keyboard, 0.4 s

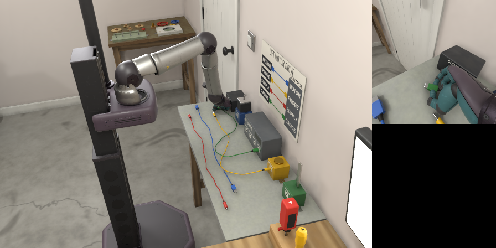R 110 1047 1670, -28 90 34, 77 -1 64, 5, tips 18 32 107, 18 60 108, 6 44 67, -10 40 59, -21 40 54. Base. Camera 1044, -4 56 83, 100 7 0

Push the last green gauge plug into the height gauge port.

> r12 s5 e2 x5 middle 0 0 -3 ring 0 1 -1 little 0 1 -3
